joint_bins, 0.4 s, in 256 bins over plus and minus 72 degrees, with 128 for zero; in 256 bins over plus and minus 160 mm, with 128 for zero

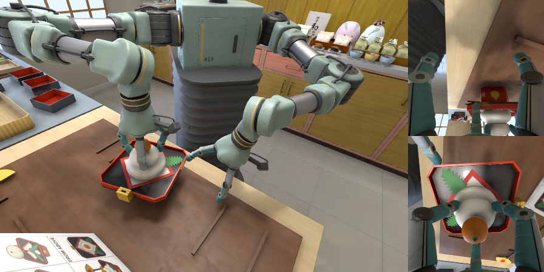R joints 101 58 -101 119 -119 103 -89, 423 -284 134, 0 -1 -100, 46 -89 1, 69, tips 0 -41 146, 33 21 146, -41 23 146. L joints 81 9 -91 85 -107 85 48, 453 -98 59, -19 -33 -93, 98 -5 -19, 142, tips 0 82 147, 71 -41 147, -72 -41 146. Torso joints 332. Base. Camera 825 -236 515, -75 20 -63, 22 97 5

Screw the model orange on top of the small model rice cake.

126 128 131 127 126 130 151 97 128 128 128 129 129 129 128 128 128 128 127 128 126 129 128 126 255 128 128 128 128 128 128 129 128 129 128 128 128 128
